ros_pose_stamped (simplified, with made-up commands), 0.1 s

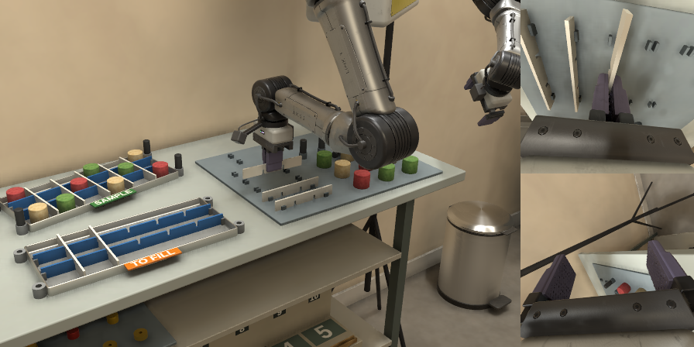R -250 -231 159, 37 -62 -69, -49 50 -71, 94. L 152 164 69, 0 0 -100, 82 -57 1, 3. Base. Camera -386 1356 644, 39 -82 -42, -90 -43 0
right_pose: {position: {x: -0.2501, y: -0.2311, z: 0.1595}, orientation: {x: -0.316, y: 0.864, z: -0.385, w: 0.072}}
right_gripper: {position: 0.0940}
left_pose: {position: {x: 0.1516, y: 0.1638, z: 0.0694}, orientation: {x: 0.886, y: 0.464, z: 0.001, w: 0.003}}
left_gripper: {position: 0.0031}
base: {forward: 0.0000, left: 0.0000, turn_left: 0.000}

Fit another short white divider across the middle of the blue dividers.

right_pose: {position: {x: -0.2499, y: -0.2306, z: 0.1594}, orientation: {x: -0.316, y: 0.864, z: -0.385, w: 0.072}}
left_pose: {position: {x: 0.1737, y: 0.2150, z: 0.0756}, orientation: {x: 0.923, y: 0.385, z: 0.001, w: 0.002}}
left_gripper: {position: 0.0001}
